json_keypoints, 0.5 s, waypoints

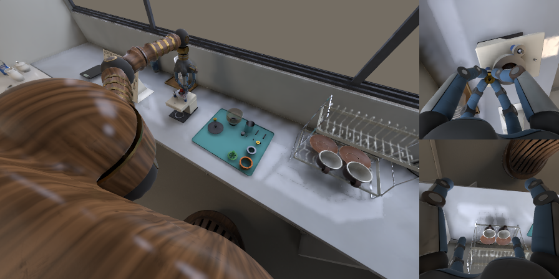R 365 -469 1303, 0 0 -100, 61 79 0, 195, tips 0 -110 179, 109 0 179, 0 109 179, -109 0 179. L 704 671 1068, -8 0 -100, -80 -60 7, 19, tips 0 21 179, 19 1 179, 1 -18 178, -19 0 179. Base. Camera 95 42 1655, 47 33 -82, 57 -82 0
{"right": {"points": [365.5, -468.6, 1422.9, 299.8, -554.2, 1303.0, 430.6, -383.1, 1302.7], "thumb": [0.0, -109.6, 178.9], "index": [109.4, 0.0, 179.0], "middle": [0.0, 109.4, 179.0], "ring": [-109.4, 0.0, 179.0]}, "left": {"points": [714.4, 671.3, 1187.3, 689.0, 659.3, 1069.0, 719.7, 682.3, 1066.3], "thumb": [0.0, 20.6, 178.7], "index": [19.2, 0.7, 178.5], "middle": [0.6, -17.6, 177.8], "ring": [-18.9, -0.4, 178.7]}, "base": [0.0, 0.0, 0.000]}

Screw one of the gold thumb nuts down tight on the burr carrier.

{"right": {"points": [365.0, -468.8, 1422.8, 299.3, -554.3, 1303.0, 430.2, -383.3, 1302.7]}, "left": {"points": [715.7, 670.6, 1188.2, 693.7, 673.9, 1069.6, 716.4, 666.7, 1067.6], "thumb": [0.0, 6.7, 170.8], "index": [1.6, 0.0, 169.0], "middle": [0.6, -1.9, 169.1], "ring": [-0.2, -1.9, 167.9]}, "base": [-0.1, 0.0, 0.000]}
